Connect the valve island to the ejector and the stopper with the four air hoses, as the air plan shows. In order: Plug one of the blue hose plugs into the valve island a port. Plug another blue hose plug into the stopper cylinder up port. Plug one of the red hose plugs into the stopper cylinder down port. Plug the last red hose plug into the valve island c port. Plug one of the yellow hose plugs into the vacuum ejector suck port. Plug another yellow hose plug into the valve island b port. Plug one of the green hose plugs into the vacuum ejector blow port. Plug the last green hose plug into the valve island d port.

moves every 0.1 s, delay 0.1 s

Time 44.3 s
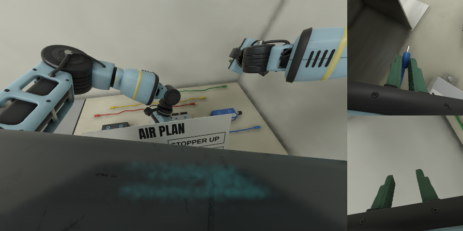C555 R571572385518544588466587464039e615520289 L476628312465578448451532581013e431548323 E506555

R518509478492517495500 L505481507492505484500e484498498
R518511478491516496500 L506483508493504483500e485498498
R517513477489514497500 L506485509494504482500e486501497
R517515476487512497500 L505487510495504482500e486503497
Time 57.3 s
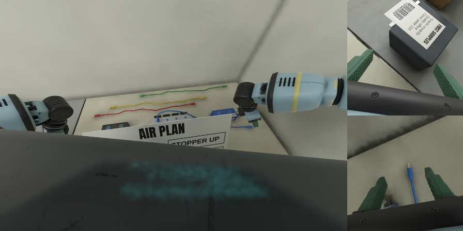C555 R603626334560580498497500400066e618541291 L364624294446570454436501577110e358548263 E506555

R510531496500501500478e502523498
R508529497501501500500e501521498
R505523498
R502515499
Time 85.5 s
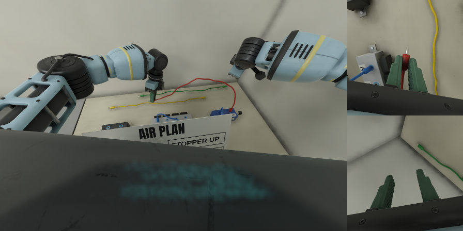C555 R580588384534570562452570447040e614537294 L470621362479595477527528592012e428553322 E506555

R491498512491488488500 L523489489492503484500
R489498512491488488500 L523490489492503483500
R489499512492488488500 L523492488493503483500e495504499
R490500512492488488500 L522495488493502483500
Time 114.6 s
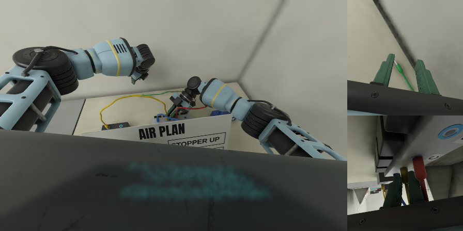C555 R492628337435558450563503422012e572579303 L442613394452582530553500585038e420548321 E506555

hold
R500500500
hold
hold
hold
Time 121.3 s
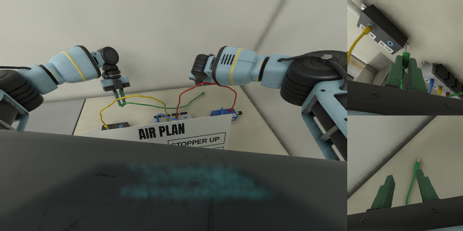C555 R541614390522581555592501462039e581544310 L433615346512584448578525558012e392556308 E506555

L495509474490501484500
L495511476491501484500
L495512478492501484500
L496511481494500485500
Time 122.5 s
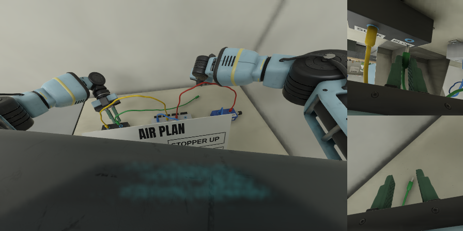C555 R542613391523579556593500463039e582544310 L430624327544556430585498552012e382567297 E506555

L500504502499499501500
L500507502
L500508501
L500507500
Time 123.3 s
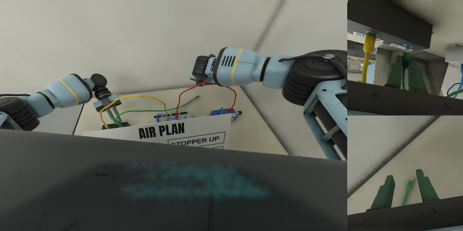C554 R542613391523579556593500463039e581544310 L430626328544555429585500553012e384569299 E506555

hold
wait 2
L500505500
L501504500
L501503499
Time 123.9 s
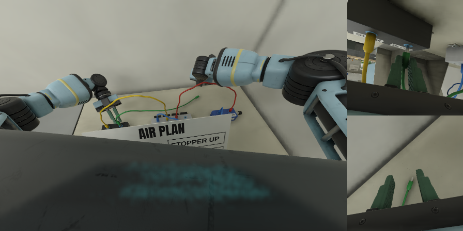C555 R542614391523579556593500463039e581544310 L430626328544555429585500553012e384568299 E506555

L500503499
L499503499
L499503500
L499502501
L499503501
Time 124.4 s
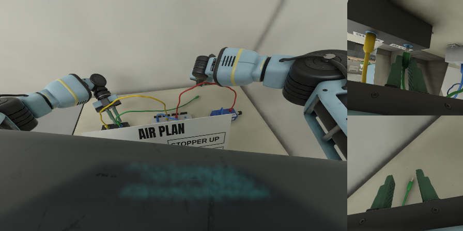C555 R542613391523579556593500463039e581544310 L430626328544556430585499553012e384568298 E506555

L499503502
L500503502
hold
L501503502
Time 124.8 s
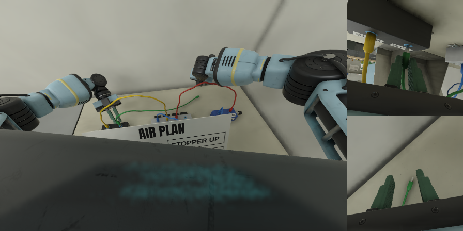C555 R542613391523579557593500463039e582544310 L430626328544555429585500553012e384569299 E506555

L501503501
L502503500
hold
L501503499
L501503498
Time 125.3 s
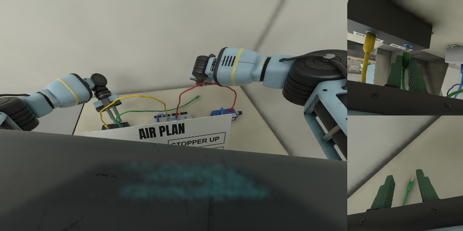C555 R542613391523579556593500463039e582544310 L430626328543556429585500552012e384568299 E506555

hold
L500503498
L499503497
hold
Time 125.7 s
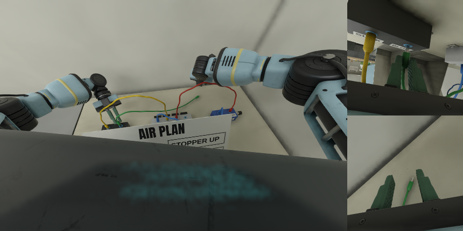C555 R542613391523579556593500463039e582544310 L430626328544556430585499553012e384568298 E506555

L498503498
hold
L497504499
L497504500
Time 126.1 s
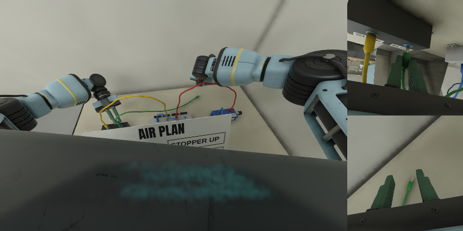C555 R542613391523579556593500463039e581544310 L429626328545556430585499553012e383568298 E506555

L497503501
hold
L497504502
L498504503
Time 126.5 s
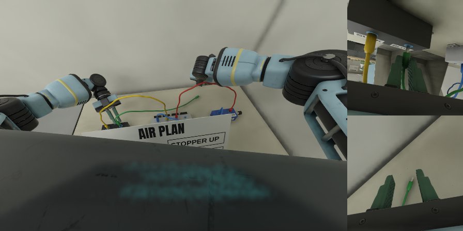C555 R542613391523579556593500463039e581544310 L429626328544555430585499553012e384569298 E506555

L500503503
L501503502
hold
L503503502
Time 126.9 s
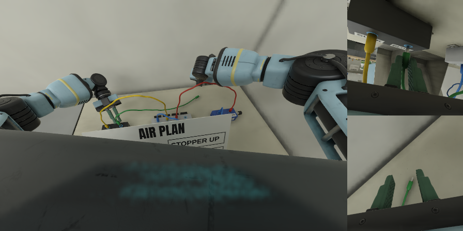C555 R542613391523579556593500463039e582544310 L429626329544555429585500553012e385569299 E506555

L504503502
R500501501 L504503500
L504503499
L503503497
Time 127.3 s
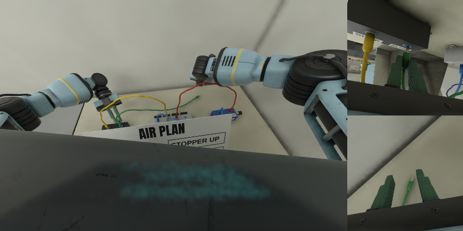C555 R542613391523579556593500463039e582544310 L430626329543556429585500552012e385569299 E506555

L503503496
L502503496
L500503495
L499503496
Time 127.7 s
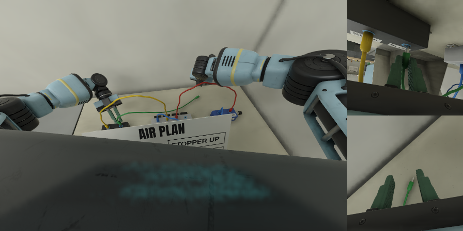C555 R542613391523579556593500463039e581544310 L431626328544556430585500553012e384569298 E506555

L498503497
L497503497
L496503496
L497503498
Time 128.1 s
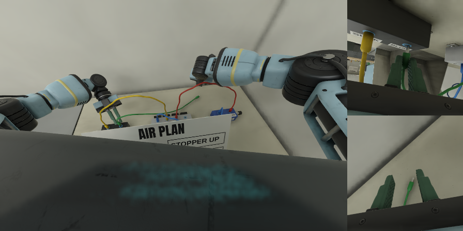C555 R542613391523579556593500463039e581544310 L430626327544556430585499553012e383569297 E506555

L500502501499499501500
hold
L499502502501499500500
L499503502503499500500
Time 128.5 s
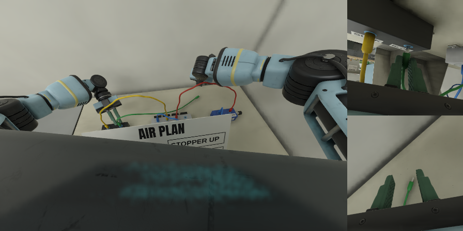C555 R542613391523579556593500463039e581544310 L430627327545555430584500554012e383569298 E506555

L500503501
L500504502502499500500
L500504502502499500500
L500504501
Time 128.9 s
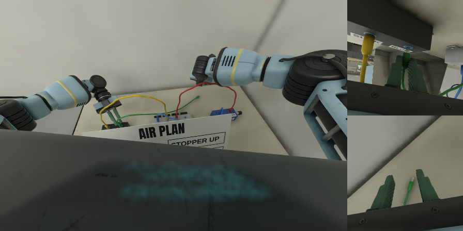C555 R542613391523579557593500463039e581544310 L430627327546556431584499554012e383569297 E506555

L500504501503500501500
hold
hold
hold
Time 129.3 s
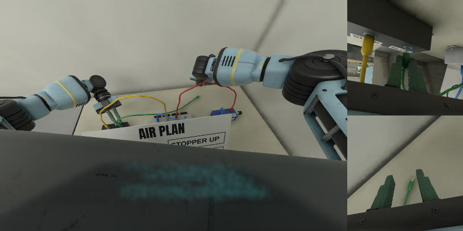C554 R542613391523579556593500463039e581544310 L430627327545558432584498554012e382569297 E506555

hold
L500503501
hold
L499502501
L498502502
L499502502
L499503503
L499503504
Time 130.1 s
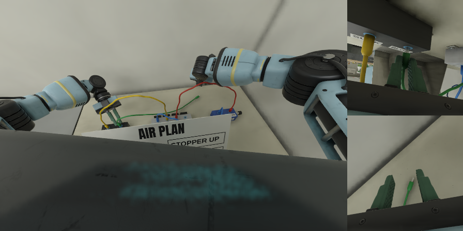C555 R542613391523579557593500463039e581544310 L430627327545558432584498554012e382569296 E506555

L500503503
hold
L501502503
hold
L501503502
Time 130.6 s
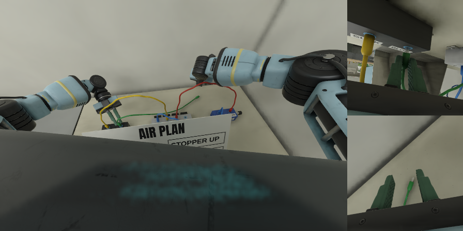C554 R542613391523579556593500463039e581544310 L431627327545557432584499554012e383569297 E506555

L502502501
L501502501
L501503500
hold
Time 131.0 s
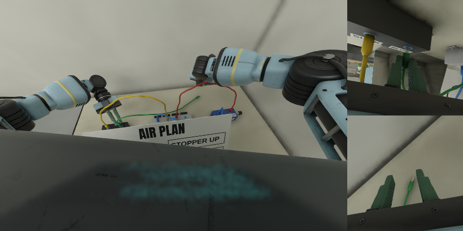C555 R542613391523579556593500463039e582544310 L431627327545558432584498554012e382569296 E506555

L500502500
L499503499
hold
L498503500
hold
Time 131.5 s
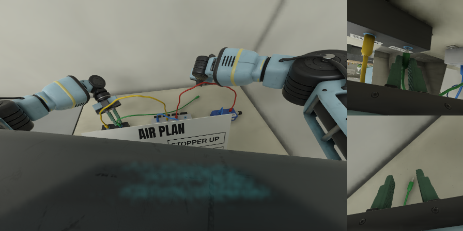C555 R542613391523579556593500463039e581544310 L430627327546558433584497555012e382569296 E506555

L497503501
hold
L497503502
L496503503
L497503504
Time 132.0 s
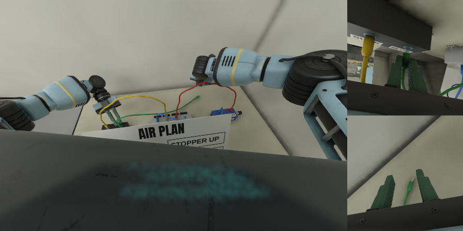C555 R542613391523579557593500463039e581544310 L430627327546557432584497554012e382569296 E506555

hold
L499503503
L500503503
L501503503
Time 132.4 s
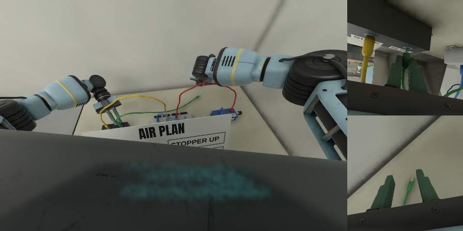C554 R542613391523579557593500463039e581544310 L430627327545557432584498554012e383569297 E506555

hold
L503502502
hold
L504502501
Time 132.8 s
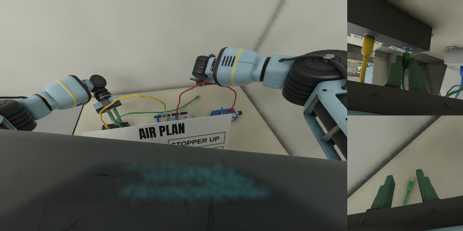C555 R542613391523579556593500463039e582544310 L430628327544558432584499554012e383569297 E506555

L505502501
L506502500
L507502498
L506502498
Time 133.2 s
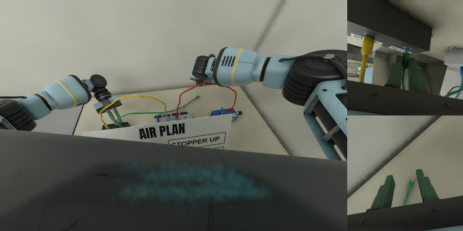C555 R542613391523579556593500463039e582544310 L431628327544559432584500554012e383569297 E506555

L504502498501500498500
L502502499501502498500
L501503499
L500502499500502499500
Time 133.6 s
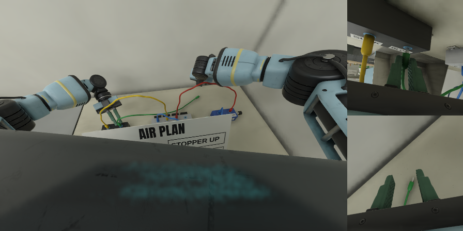C555 R542613391523579556593500463039e582544310 L431628327543559432585498553012e382569296 E506555

L499503499
L498503499
hold
L498503500500499501500
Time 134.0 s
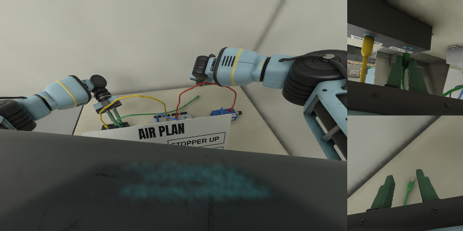C555 R542613391523579556593500463039e581544310 L430628327543558431586497552012e383569297 E506555

L499503499
L498503498
L497503497
hold
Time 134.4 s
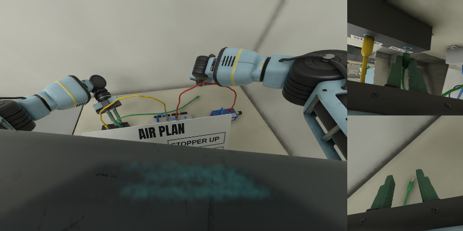C555 R542613391523579556593500463039e581544309 L430628327544558432585497553012e382569296 E506555

L496503497
L495503497
L494503496
L494504496
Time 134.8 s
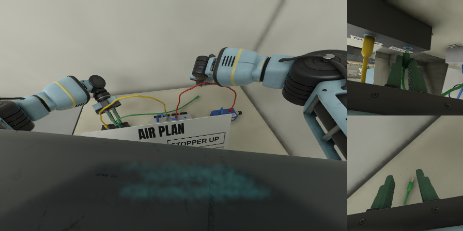C555 R542614391523579556593500463039e581544309 L430628326545558432585496553012e381569296 E506555

L494504497500501502500
L499500500500500500500
hold
hold
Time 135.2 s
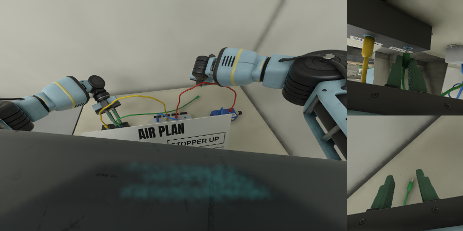C555 R542614391523579556593500463039e581544310 L430627326546558433584495553012e381569295 E506555

hold
hold
L499503499
L499505499
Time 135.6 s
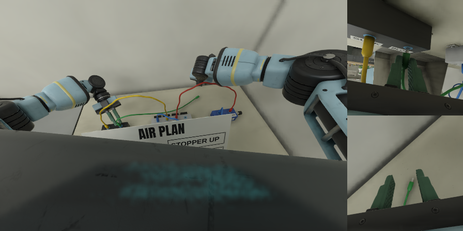C555 R542613391523579556593500463039e581544310 L430627326546558433585495553012e381569295 E506555

L499508500
L499510499
L499511499
L499513499
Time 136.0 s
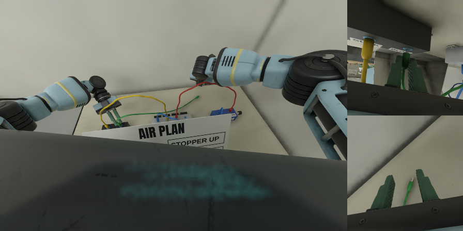C555 R542613391523579556593500463039e581544310 L430628327546557432585495553012e382570296 E506555

L499515499
L499517499
L499518499
L499519499
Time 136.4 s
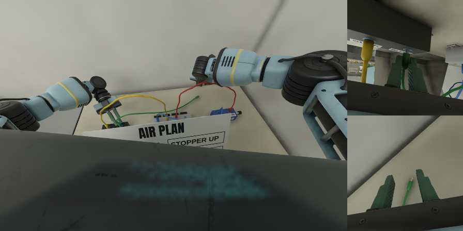C554 R542614391523579556593500463039e581544310 L430629328546555431585495553012e383571297 E506555

hold
hold
L499513498
L499509498
